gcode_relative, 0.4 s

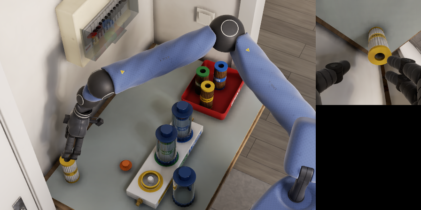R 733 387 1039, 15 35 -92, -90 44 2, 66, tips 0 -45 176, 15 44 178, -15 43 178. Camera -287 648 2472, 54 -34 -77, -55 -84 -1

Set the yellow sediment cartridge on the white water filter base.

G91 G1 X-4.6 Y23.4 Z-2.2 A0.0 B0.0 C0.0 S66.9
